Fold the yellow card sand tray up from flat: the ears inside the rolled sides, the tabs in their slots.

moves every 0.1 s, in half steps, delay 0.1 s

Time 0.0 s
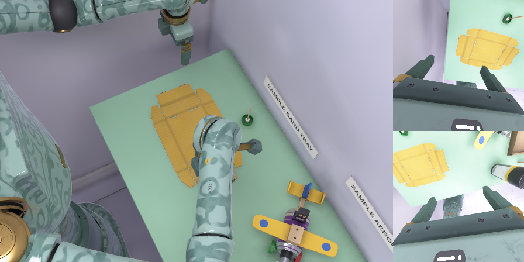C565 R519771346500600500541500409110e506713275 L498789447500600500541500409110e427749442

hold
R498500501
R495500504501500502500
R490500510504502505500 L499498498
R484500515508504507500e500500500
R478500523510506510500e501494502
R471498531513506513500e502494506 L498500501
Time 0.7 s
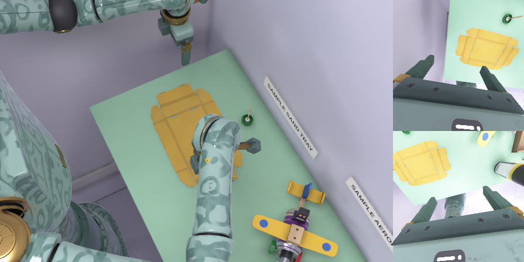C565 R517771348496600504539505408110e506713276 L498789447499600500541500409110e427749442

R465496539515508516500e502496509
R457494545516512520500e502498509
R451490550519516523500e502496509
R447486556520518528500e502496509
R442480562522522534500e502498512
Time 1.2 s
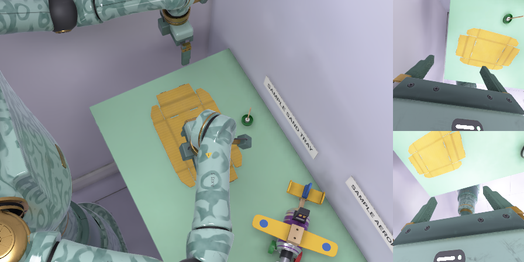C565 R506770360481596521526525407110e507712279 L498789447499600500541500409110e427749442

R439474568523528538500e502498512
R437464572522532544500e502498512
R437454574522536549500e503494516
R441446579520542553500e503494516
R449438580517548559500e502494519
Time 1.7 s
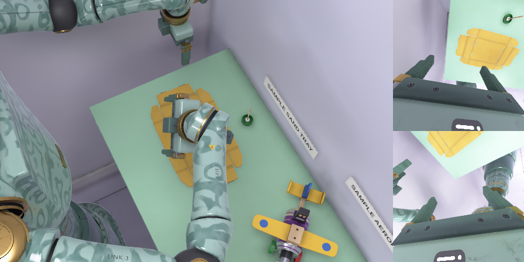C565 R491761379457577547485546412110e508711283 L498789447499600500541500409110e427749442

R460432581513550564500e501496514
R473428581511554571500e501496517
R490430580508558573500e501494514
R509432578503562577500e501496517
R527440571497566579500e501494517
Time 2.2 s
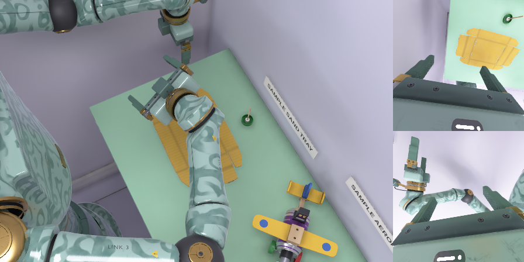C565 R484745399450545574429529435110e508709287 L498789447499600500541500409110e427749442

R543454566493568583500e501492520
R558470559490570586500e500494523
R567488548487570585500
R572506535484572585500
R569520521480570586500
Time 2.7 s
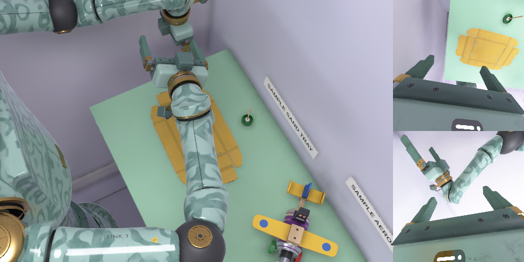C565 R499735416484522596412452497110e508706294 L498789447499600500541500409110e427749442

R559532509478568587500e499486521
R547542498477568589500e498492520
R533552486477566589500e498490520
R521556475477564583500e498482520
R509564467473564578500e498480523
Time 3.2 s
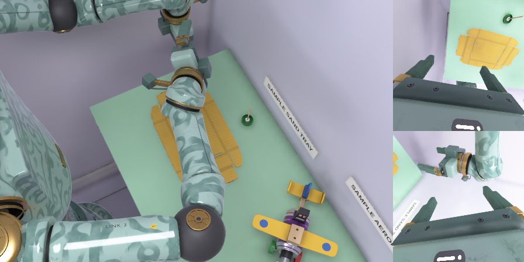C565 R511744416515540590478412542110e508704298 L498789447499600500541500409110e427749442

R500562459471564572500e498476520
R491564451470562565500e498480520
R483558444470560558500
R476554439468558552500
R470548437467556548500
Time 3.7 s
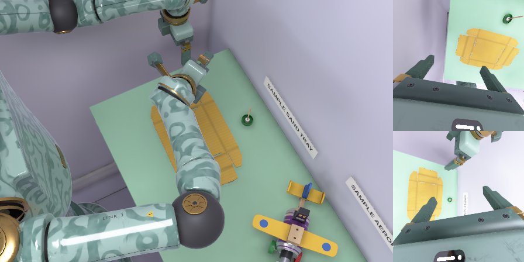C565 R510763403524576561565441548110e507698303 L498789447499600500541500409110e428749442

R467540437467552542500
R464532437469548535500
R462526441470542530500e495488517
R463520442469538525500e498492510
R466514448471534521500e496490514
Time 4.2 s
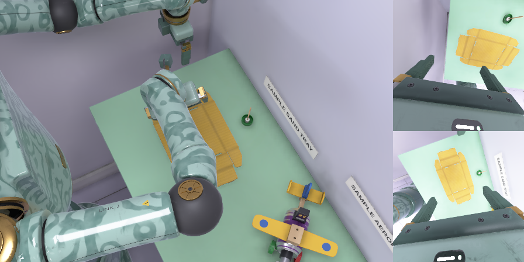C565 R500772387515595527595479522110e507694307 L498789447499600500541500409110e427749442

R468510454475530517500e496492514
R472506459479526515500e498496507
R477500465480520511500e498492504
R480500472483516508500e498496507
R486500480489512506500e498498507
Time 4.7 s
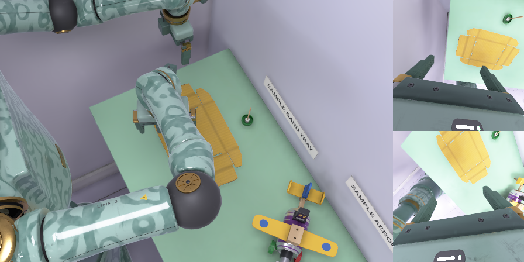C565 R493774377506600506600494502110e506693309 L498789447499600500541500409110e427749442

R490500488493508503500
R494500492
hold
hold
hold
L502498496500504500500
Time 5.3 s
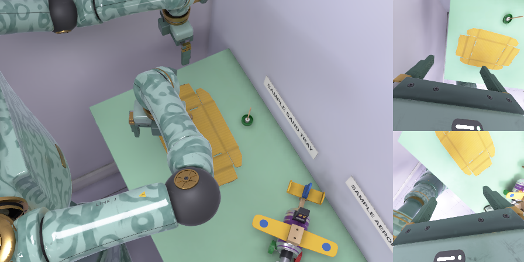C565 R491774374503600500600497496110e506692309 L498789447499600500541500409110e427749442

L507496489500512500500
L514494476497526500500
L522492464497542500500e519488492
L529490453497556500500e527482489
L533486445496566498500e532480482
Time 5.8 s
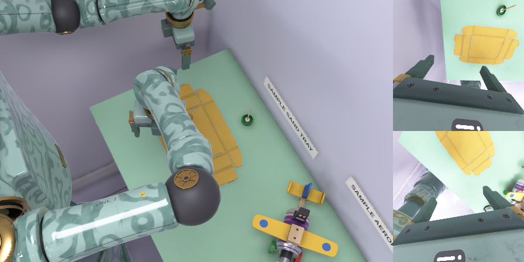C565 R491774374503600500600497496110e506692309 L500788442499600499523499403110e430748441

L535484435494576499500e537476475
L539480430496586498500e541470474
L539478430497590497500e541468472
L536476430497592497500e540466470
L534474431500592497500e539464469
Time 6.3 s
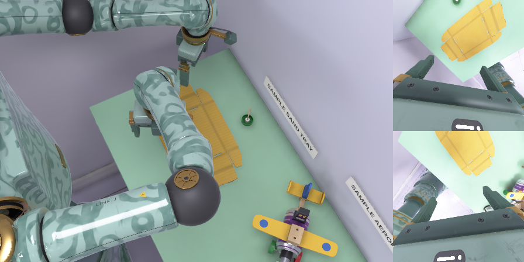C565 R491774374503600500600497496110e506692309 L511783424498600496446495416110e442739432

L529474438500590497500e536466468
L525474441500584497500e533466471
L521476450502574499500e527466473
L517478458502564499500e521472475
L515482467502554499500e516478479
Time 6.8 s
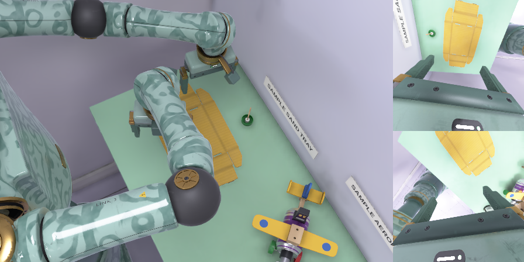C565 R491774374503600500600497496110e506692309 L518777410497600498404496471110e449731426

L510486477502542499500e511484486
L506490485502526499500e505490491
Le502496496
L500498497500504500500
L498500501500500500500
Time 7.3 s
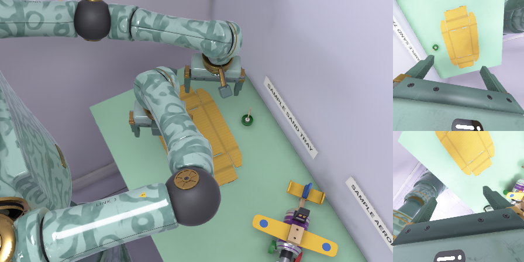C565 R491774374503600500600497496110e506692309 L520774404497600500400497503110e452727422

hold
hold
R499502498 L499502498
R499510498e500512500 L499510498e500510500
R500522500e500524500 L499520498e500524500
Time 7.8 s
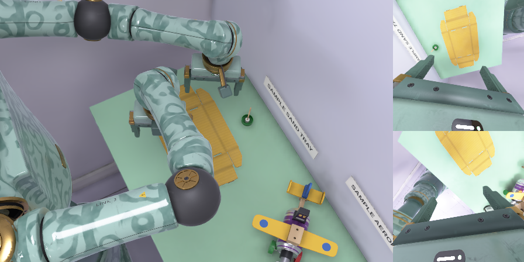C565 R491774373503600500600497496110e506692309 L520774404497600500400497503110e452727422

R500534500e503536500 L500532500e501538502
R498542501e503546500 L500542500e501546502
R498550501e504552502 L500552500e501550502
R500554500e504552502 L500554500e500550503
R499552498e504550502 L500552500e500550503
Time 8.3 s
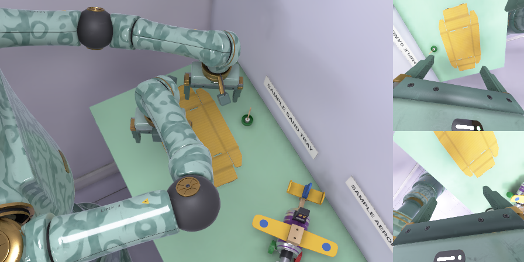C565 R491784374503600500600497496110e506702310 L520784404497600500400497503110e452737422

R499544498e503546500 L500544500e500548503
R500542500e503542500 L497542500e501548504
R500542500e504542502 L497542500e501546504
R497540500e504540502 L500542500e501544504
R497540500e504542502 L500540500e504544505
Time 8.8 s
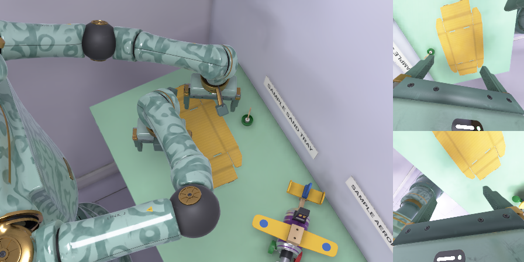C565 R491798374503600500600497496110e507717310 L520798404497600500400497503110e453752423

R500542500e506544501 L499540498e502546506
R500542500e506542501 L499540498e502544506
R499536498e506538501 L500538500e503542507
R499538498e506540501 L498538501e505544509
R500542500e507544502 L498542501e503546510
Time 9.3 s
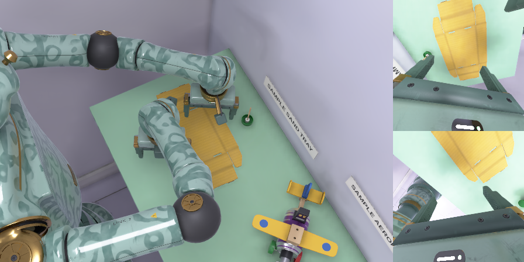C565 R491809373503600500600497496110e509728310 L520809404497600500400497503110e453764425

R500542500e505542503 L500542500e503544510
R498540501e505540503 L502540499e503544510
R497536500e507538502 L499536498e504542512
R499528498e506530501 L497528500e504536515
R500516500 L498514501e503518513
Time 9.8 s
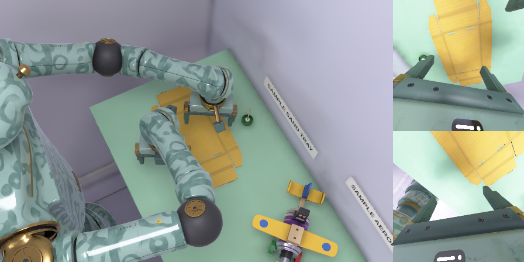C565 R491820374503600500600497496110e511738311 L520820404497600500400497503110e454776428

L500502500e502502506
R497498500
hold
hold
hold
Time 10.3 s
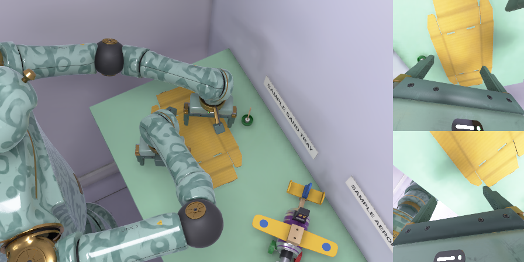C565 R491821374503600500600497496110e511739311 L520821404497600500400497503110e455776429

B501498502
B503492512
B507483527
B511473542
R503502497 B515465555
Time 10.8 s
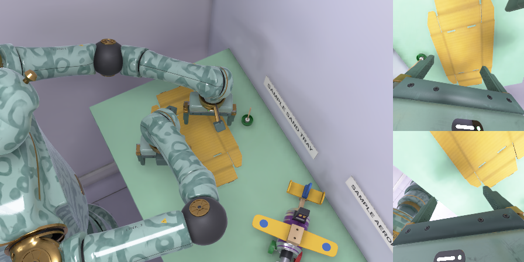C565 R493821375503600500600497502110e518739314 L520821407497600500400497498110e454776428

B518459564
B521455570
B521454572
B520456570
B519459564
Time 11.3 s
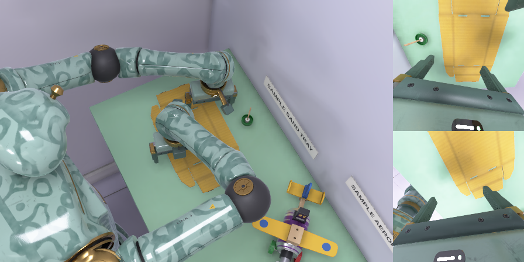C565 R502821381503600501597497526110e541739329 L521821418497600499404497474110e451776423

B516465555
B512473543
B507482527
B503492511
hold
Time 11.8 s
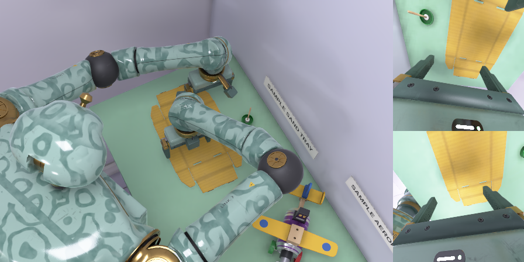C565 R507821386502600501591497541110e552739338 L520821426497600499409497459110e450776420

hold
hold
hold
hold
hold
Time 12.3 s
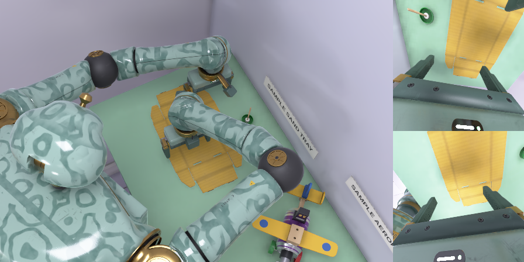C565 R507821386503600501591497541110e552739339 L520821426497600499409497459110e450776420

hold
R499516498 L499516498
R500536497 L499536498
R502554499 L497554497
R500564500 L496564498
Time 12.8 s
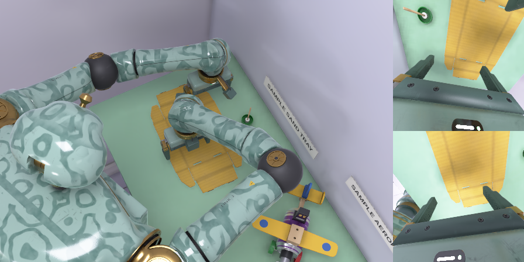C565 R507825386503600501591497541110e552742339 L519825426497600499409497459110e450778419

R499568498500498500500 L496570498
R500566497 L497568497
R500552500 L499552498502498499500
R500536500 L499534498
R499522498 L499522498
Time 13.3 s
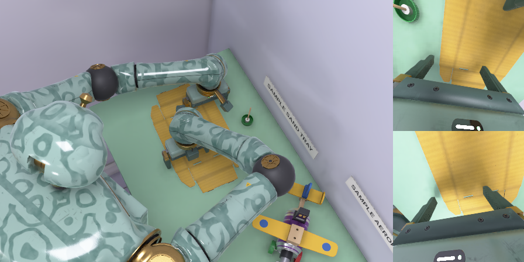C565 R507842386503600500591497542110e551754341 L519841426497600499409497458110e449785415

R499516498 L499518498
R500514500 L500514500
R500512500 L500512500
R500514500 L500512500
R500518500 L500510500
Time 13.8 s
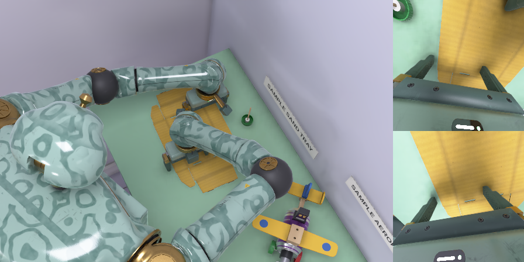C565 R507846386502600500591498542109e551757341 L519847426498600500409498458109e449786414

L500510500
R500518500
hold
hold
R497514497502494499496 L484508503499494498496
R495508497500488500494 L468508502499486498494
